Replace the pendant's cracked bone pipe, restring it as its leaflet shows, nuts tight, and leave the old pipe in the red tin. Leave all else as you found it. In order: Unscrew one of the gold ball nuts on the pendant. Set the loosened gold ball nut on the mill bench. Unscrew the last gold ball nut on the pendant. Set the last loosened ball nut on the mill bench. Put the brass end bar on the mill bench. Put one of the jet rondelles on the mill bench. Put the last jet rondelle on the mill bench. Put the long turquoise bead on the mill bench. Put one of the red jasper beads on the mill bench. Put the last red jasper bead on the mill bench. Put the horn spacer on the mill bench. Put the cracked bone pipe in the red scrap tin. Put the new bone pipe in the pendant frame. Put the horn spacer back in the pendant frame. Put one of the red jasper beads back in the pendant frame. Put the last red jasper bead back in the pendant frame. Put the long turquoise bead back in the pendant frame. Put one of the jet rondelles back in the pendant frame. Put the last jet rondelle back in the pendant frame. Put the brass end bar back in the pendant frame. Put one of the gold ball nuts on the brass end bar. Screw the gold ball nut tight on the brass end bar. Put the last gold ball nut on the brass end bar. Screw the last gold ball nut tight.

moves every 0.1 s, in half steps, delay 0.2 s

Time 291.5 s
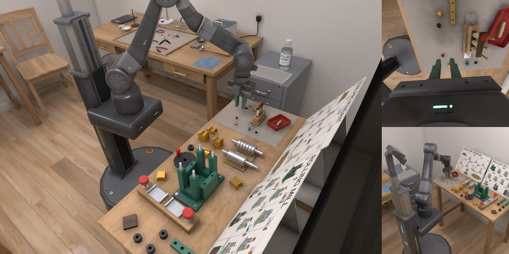C540 R541678486501600500578499438022e477558510

R497516500
R497506500
R497502500
hold
hold
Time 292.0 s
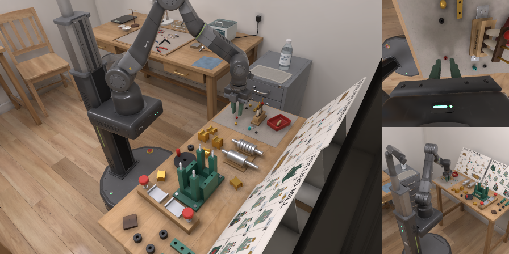C540 R540684486500600500578500438022e479560510

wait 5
R499512499
R500524500
R500524500
R499518499
R497512500
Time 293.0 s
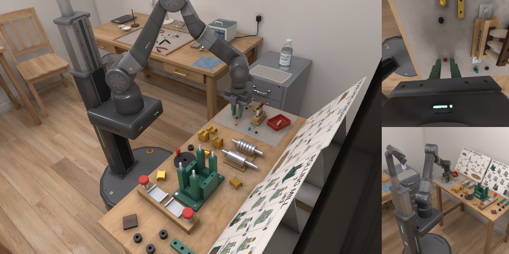C540 R541689486500600500578500438022e481562509

R497506500
R499502499
R499500499
hold
hold
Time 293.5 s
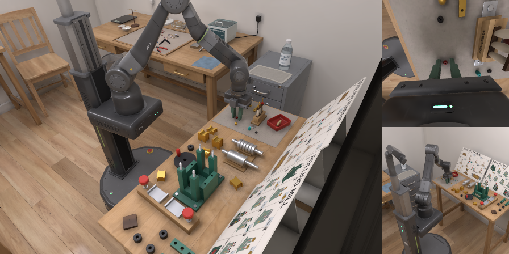C540 R541691486500600500578500438022e483563509

R497498500500500500478
hold
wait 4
R500496500
R499490501
R497482500
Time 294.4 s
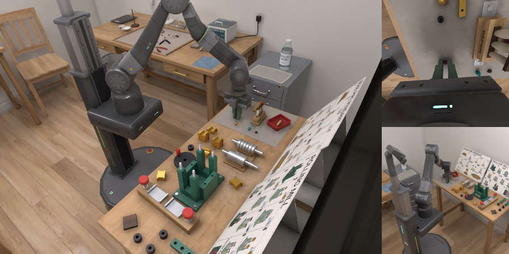C540 R541691486500600500578500438011e483563509

R497476500
R501466499
R504452498
R511436494
R523426489
